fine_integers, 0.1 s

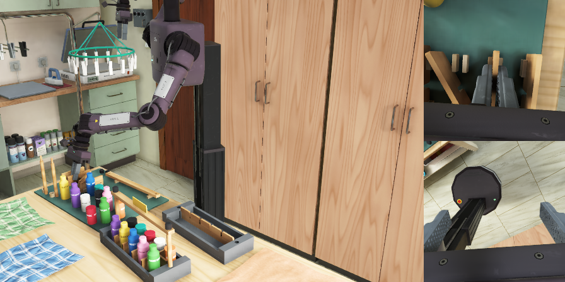R 223 -285 565, 12 6 -99, 2 -100 -6, 110. L 541 110 42, 31 15 -94, 44 -90 0, 5. Base. Camera 636 1920 827, -35 -87 -34, -93 37 0
22287,-28485,56506,-30750,-197,-1853,11000,54121,10990,4166,-29410,-6819,-5191,484,0,0,0

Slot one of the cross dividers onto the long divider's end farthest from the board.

22283,-28498,56505,-30752,-197,-1851,11000,54141,10977,4790,-29426,-6825,-5209,0,-1,7,-1
